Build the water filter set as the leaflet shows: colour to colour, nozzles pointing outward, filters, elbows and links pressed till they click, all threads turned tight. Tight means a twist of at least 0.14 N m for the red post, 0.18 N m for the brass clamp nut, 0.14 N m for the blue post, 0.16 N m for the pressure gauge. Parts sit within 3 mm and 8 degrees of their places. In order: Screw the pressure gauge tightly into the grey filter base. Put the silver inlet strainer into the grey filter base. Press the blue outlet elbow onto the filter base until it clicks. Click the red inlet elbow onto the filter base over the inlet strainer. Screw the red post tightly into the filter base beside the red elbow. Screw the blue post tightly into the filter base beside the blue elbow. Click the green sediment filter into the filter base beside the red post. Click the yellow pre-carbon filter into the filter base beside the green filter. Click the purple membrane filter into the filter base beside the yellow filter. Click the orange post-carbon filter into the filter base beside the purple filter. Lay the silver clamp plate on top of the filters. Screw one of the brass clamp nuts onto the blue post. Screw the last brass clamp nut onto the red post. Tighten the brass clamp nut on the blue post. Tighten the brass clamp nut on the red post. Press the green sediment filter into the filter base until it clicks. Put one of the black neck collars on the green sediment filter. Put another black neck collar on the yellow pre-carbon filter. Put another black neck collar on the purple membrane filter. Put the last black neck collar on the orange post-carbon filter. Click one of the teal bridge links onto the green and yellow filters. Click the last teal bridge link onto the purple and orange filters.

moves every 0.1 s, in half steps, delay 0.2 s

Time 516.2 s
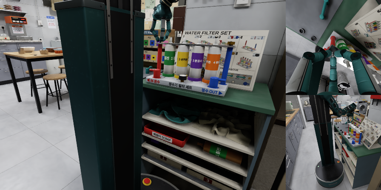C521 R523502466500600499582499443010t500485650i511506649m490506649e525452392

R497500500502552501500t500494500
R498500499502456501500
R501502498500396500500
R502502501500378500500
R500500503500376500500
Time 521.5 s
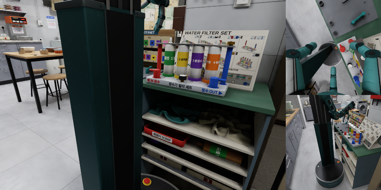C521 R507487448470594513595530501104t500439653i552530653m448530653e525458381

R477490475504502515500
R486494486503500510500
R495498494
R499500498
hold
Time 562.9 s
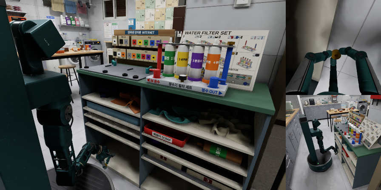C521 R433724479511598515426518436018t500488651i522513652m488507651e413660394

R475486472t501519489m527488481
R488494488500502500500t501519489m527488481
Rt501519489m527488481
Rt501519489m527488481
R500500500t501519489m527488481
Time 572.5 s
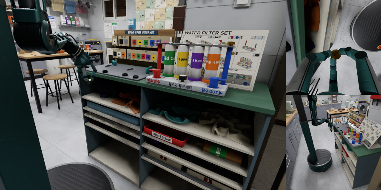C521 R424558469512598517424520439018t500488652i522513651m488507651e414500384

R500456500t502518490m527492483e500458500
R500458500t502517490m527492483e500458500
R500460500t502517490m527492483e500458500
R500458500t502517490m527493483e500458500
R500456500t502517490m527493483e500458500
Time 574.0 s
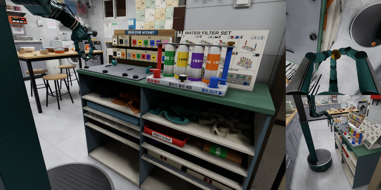C521 R424527469512598517424520439018t500487652i522513651m488507652e414467384

Rt502517490m527493484
Rt502517490m527493484
Rt502517490m527493484
Rt502517491m527493484
R503496503499502503500t502517491m527493484
R512494508497506503500t502517491m527493484
R527500517495508504500t502517490m527493484
R547520527492506508500t502517490m527493484
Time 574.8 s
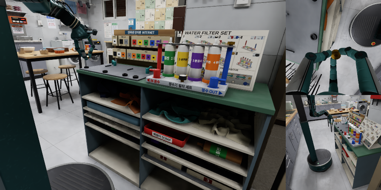C521 R424525469511598517423519439018t500487652i522513651m488507652e414466384

R565536539489504509500t502517490m527493484
R581544545486506508500t502517490m527493484
R591546548486508508500t502517491m527493484
R597544547488512507500t502517491m527493484
R594538544492514506500t502517491m527493484
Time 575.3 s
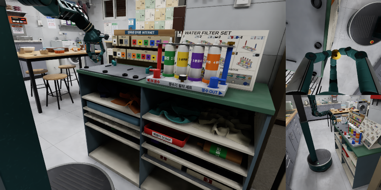C521 R437532477505600508419509442018t500488651i522513651m488507652e413466397

R581530536495514504500t502517490m527493484
R562526527496512502500t502517490m526493484
R540524517498512501500t502517490m526493484
R522522510500510500500t502517490m526493484
R508520503t502517491m527493484
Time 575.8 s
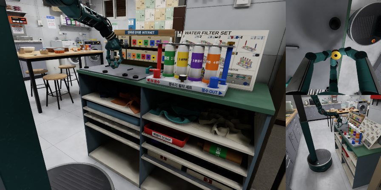C521 R459542487500600500412500452018t500487651i522513651m488507652e422462420

R501518502t502517491m527493484
R498518501t502517491m526493484
R498514501t502517490m526494484
R500510500t502517490m526494484
R500508500t502517490m526494484
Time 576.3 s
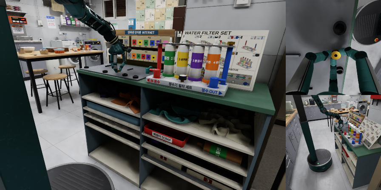C521 R462547488499600500410499456018t500487652i522513651m488507652e425459426

R500506500t502517491m527493484
Rt502517491m527494484
Rt502517491m527494484
Rt502517490m526494484
Rt502517490m526494484
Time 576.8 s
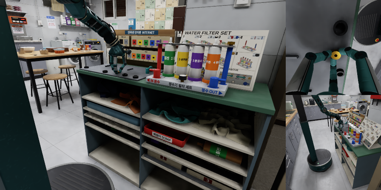C521 R462549489500600500410500456018t500487652i522513651m488507652e425459427

Rt502517490m526494484
Rt502517491m526494485
Rt502517491m526494485
Rt501510495i481489490m516494492
R500500500500502500500t500502499i496498499m503499499
Rt500499500i501500500m499500500
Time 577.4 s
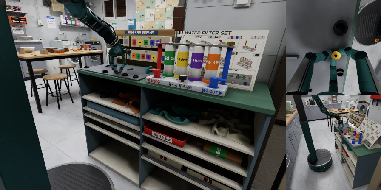C521 R462549489500600500410500456018t500487652i522513651m488507651e425459427

Rt500499500i501500500m499501500
Rt500498499i501501499m499501499
Rt500498499i501501499m498501499
Rt500489500i506504500m491505500
Rt500483501i511507501m487508501
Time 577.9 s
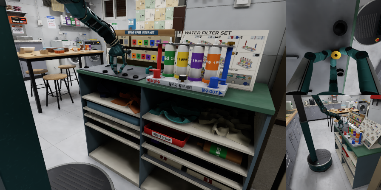C521 R462549489500600500410500456023t500485652i524514652m485508652e425459428

Rm488507501
R499500498i505503500
R498500495t500497500i499500500
R496502491i497498500
R496502491i496498500
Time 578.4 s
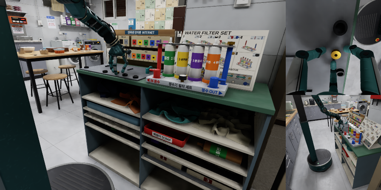C521 R462549489500600500410500456053t500468652i535520652m472516653e425459428

Ri496498500
R498500496i497498500
hold
hold
hold
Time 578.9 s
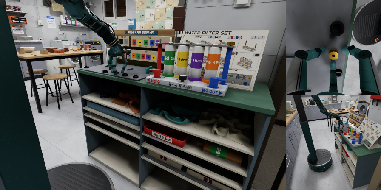C521 R461549487500600500410500456051t500467652i530517652m471517653e425460426

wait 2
R500500500501500497500t500504500i497498500m504498500
R500498500i496498500
Rt500504500m504497500
Rt500504500i496498500m505497500
Rt500504500i496498500
Rt500504500m504497500
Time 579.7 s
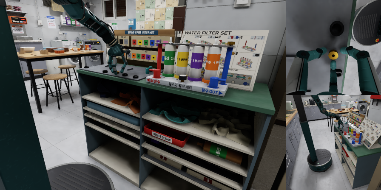C521 R461549487501600500410501456042t500471652i526515652m475515653e424460425

Rt500504500i496498500m505497500
Rt500504500i496498500
Rt500504500m505497500
Rt500504500i496498500m505497500
Rt500504500i496498500m505497500
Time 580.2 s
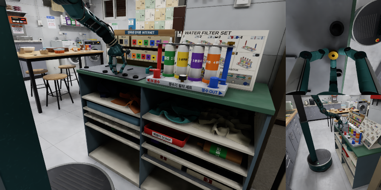C521 R461549487501600500410501456029t500477652i521512652m481511653e424460425

Rt500499500i499499500m500500499
Rt500508497i490494495m511493494
Rt500517492i479488488m522487486
Rt500523488i472484481m529483480
Rt500522488m527484480
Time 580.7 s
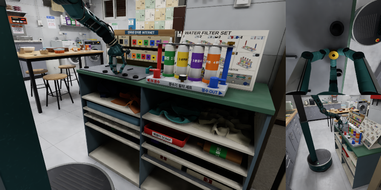C521 R461549487501600500410501456023t500480652i518511652m484509652e424460425

R500496500t500521488m527485481
R500484500i472484481
R495472498500502500500
R470470491505508498500t500520489
R439474485514516496500
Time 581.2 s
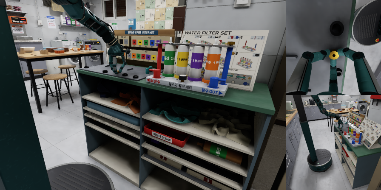C521 R461548487501600500410501456020t500482651i518510652m486508652e424460424

R408480475520528496500
R389482470525536498500
R380484465526542504500
R379484464526544508500
R381482463524546516500
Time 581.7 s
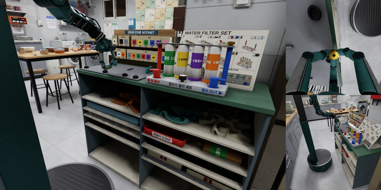C521 R444541483505599513404508474020t500482651i518510652m486508652e415465408

R383482462523548523500
R384480459519550529500
R384480455513550536500
R388478453509550540500m526486482
R392476453504550544500
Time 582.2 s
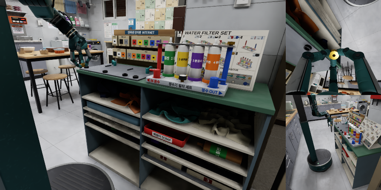C521 R413536473501594533402495517020t500482651i518510652m486508652e412466395

R398474451498550545500m526486482
R400472452491550545500i472483480m527486482
R402470451487548545500m527486482
R403470449483546545500m527486482
R404468446478546545500m527486482
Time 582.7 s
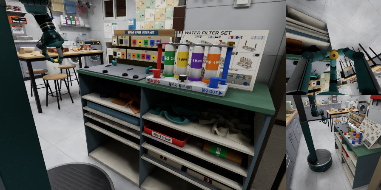C521 R385529461485590540427463558020t500482651i518510652m486508652e415466391

R403466444475546542500m527486482
R402462440469544540500m527487482
R398460438465544535500m527487482
R399458435465540529500m527487482
R400456432465536524500m527487482
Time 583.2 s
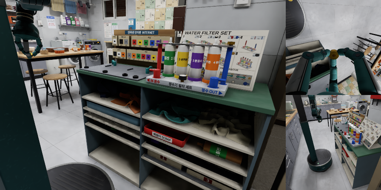C521 R360521446468589533473458587020t500482651i518510652m486508652e415466391

R402452432466530517500m527487482
R405450428467526510500m527487482
R406450425471518504500m527487482
R408448425476512500500m527487482
R410446424480506494500m527487482
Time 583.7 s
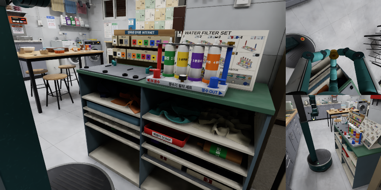C521 R335509427462591518508484598020t500482651i518510652m486508652e411466396

R413446420483500490500i472483480m527487482
R415444417487494486500m527487482
R417444416491488484500i472483480m527487482
R419444415494484481500i472483480m527487482
R424446416497482477500t501520489i472483480m527487482
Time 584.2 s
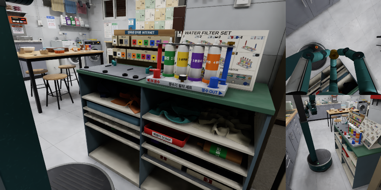C521 R313496406470595504511499599020t500482651i518510652m486508652e391463402

R431450423500482474500t501520489i472483480m527488482
R442458434501486473500t501520489i472483480m527488482
R460476454500492476500t501520489i472483480m527488482
R477492473501498482500t501520489i472483480m527488482
R491498489500500491500t501518491i475485483m524489485
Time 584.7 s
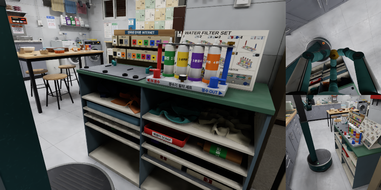C521 R295483385491600500497500600020t500482651i518510652m486508652e361449399

Rt501515492i477486485m522491487
R500500500498500501500t501513493i479487487m519493489
R500500500t501514493i479487487m519493489
Rt501514493i480487487m520493489
Rt501514493i480487487m520493489 B500500495
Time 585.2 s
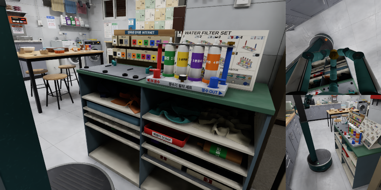C521 R292482382500600500496500600020t500482651i518510652m486508652e354444397

Rt501514493i480487487m520493489 B500500487
Rt501514493i480487487m520493489 B500500476
R501498502t501514493i480487487m520493489 B500500466
Rt501514493i480487487m520493489 B500500456
R501500502t501514493i480487487m520493489 B500500448
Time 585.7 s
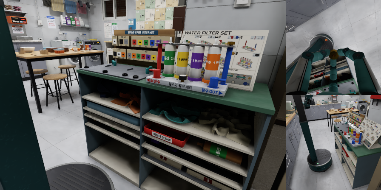C521 R292482385500600500499500600020t500482651i518510652m486508652e355444399

R501500502t501514493i480487487m520493489 B500500440
R501500502t501514493i480487487m520493489 B500500434
Rt501514493i480487487m520493489 B500500428
R501498502500502500500t501514493i479487487m520493489 B500500423
Rt501514493i479487487m520493489 B500500420
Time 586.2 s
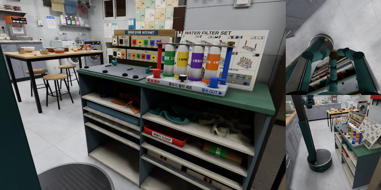C521 R296482407500600500519500598020t500482651i518510651m486508652e361444408

Rt501514493i479487487m520493490 B500500417
Rt501514493i479487487m520493490 B500500416
Rt501514493i479487487m520493490 B500500416
Rt501514493i479487487m520493489 B500500418
Rt501514493i479487487m520493489 B500500420
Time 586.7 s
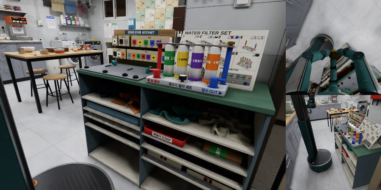C521 R310482438500600500547500588020t500482651i518510651m486508652e372444419

Rt501514493i479487487m520493489 B500500424
Rt501514493i479487487m520493489 B500500428
Rt501514493i479487487m520493489 B500500435
Rt501514493i479487487m520493489 B500500442
Rt501514493i479487487m520493489 B500500450
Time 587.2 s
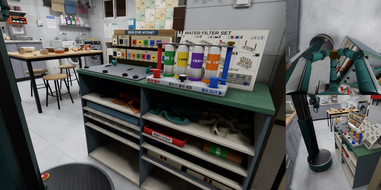C521 R331482462500600500570500571020t500482651i518510651m486508652e385444427

R498500499t501514493i479487487m520493489 B500500458
Rt501514493i479487487m520493489 B500500468
R498500498t501514493i479487487m520493489 B500500477
Rt501514493i479487487m520493490 B500500487
R498500498500498500500t501514493i479487487m520493490 B502500494
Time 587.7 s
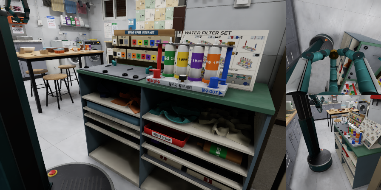C521 R347482473500600500582500558020t500482651i518510651m486508652e394444430

Rt501514493i479487487m520493490 B508500492
Rt501514493i479487487m520493489 B518500481
Rt501514493i479487487m520493489 B529499468
Rt501514493i479487487m520493489 B539498456
R514496501t501514493i479487487m520493489 B547498447
